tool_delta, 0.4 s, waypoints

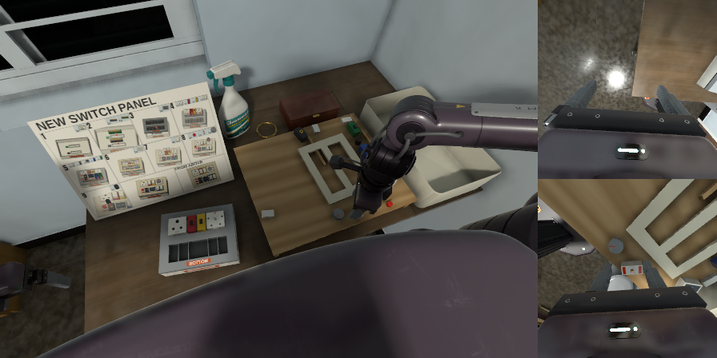R 224 588 263, 0 100 0, 29 0 96, 57. L -491 569 52, 0 100 0, 94 0 34, 110. Base. Head -20 60. Camera 697, 0 87 50, 100 0 0

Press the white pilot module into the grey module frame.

R480508506500500501500 L501499501 B501500500 E503500
